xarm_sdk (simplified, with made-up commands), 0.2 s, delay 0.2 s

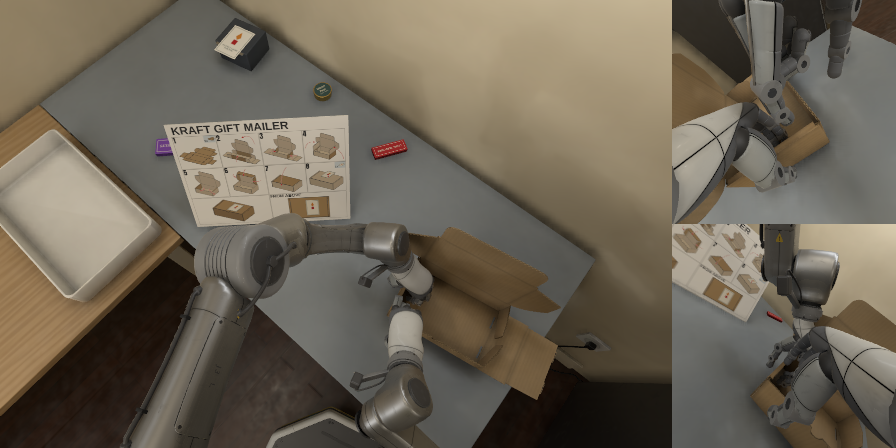R 549 59 110, 25 6 -97, 94 23 26, 46, tips 12 8 133, 16 93 135, 7 47 81, -11 43 71. L 637 65 42, 1 14 -99, 10 98 14, 31, tips 15 -27 134, 25 -74 135, 7 -75 135, -11 -74 131. Base. Camera 394 119 1026, 32 16 -93, 42 -91 -2
right.set_servo_cartesian([549.1, 58.7, 110.5, 165.1, 0.0, 103.8])
right.set_gripper_position(378)
right.move_thumb(11.7, 8.0, 132.8)
right.move_index(16.3, 93.3, 134.6)
right.move_middle(6.8, 47.3, 80.5)
right.move_ring(-10.7, 43.1, 70.9)
left.set_servo_cartesian([636.6, 64.5, 42.2, 171.9, 0.0, 174.0])
left.set_gripper_position(253)
left.move_thumb(14.8, -27.4, 133.7)
left.move_index(25.1, -74.4, 134.9)
left.move_middle(7.1, -74.6, 134.9)
left.move_ring(-11.4, -74.1, 131.3)
base.move(0.0, 0.0, 0.0)

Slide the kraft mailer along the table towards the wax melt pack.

right.set_servo_cartesian([548.5, 57.2, 110.0, 165.2, 0.0, 103.8])
right.set_gripper_position(374)
right.move_thumb(12.1, 7.7, 132.6)
right.move_index(15.9, 93.0, 134.4)
right.move_middle(6.1, 47.0, 81.3)
right.move_ring(-10.8, 43.1, 71.0)
left.set_servo_cartesian([635.4, 64.9, 43.1, 171.9, 0.0, 174.0])
left.set_gripper_position(261)
left.move_thumb(14.6, -26.7, 133.7)
left.move_index(25.1, -74.9, 135.0)
left.move_middle(6.2, -74.7, 134.9)
left.move_ring(-11.4, -75.3, 131.6)
